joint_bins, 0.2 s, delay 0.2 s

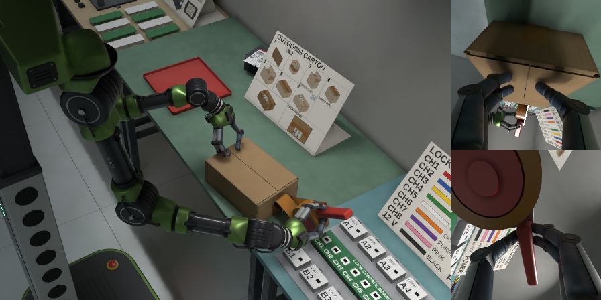R joints 44 6 82 40 -37 -91, 609 -523 169, 99 14 4, -11 58 81, 15, tips 0 -17 146, 12 15 146, -12 16 145. L joints -27 14 87 4 -56 -132, 564 -112 123, -3 -58 -82, 99 12 -12, 35, tips 0 24 144, 12 -30 146, -12 -27 146. Torso joints 676. Base. Camera -267 -1311 1513, 40 60 -69, 84 -55 1

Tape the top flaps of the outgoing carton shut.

128 128 128 129 124 131 1 128 128 128 128 129 128 128 128 128 128 128 128 128 128 128 79 128 128 128 128 128 128 128 128 128 128 128 128 128
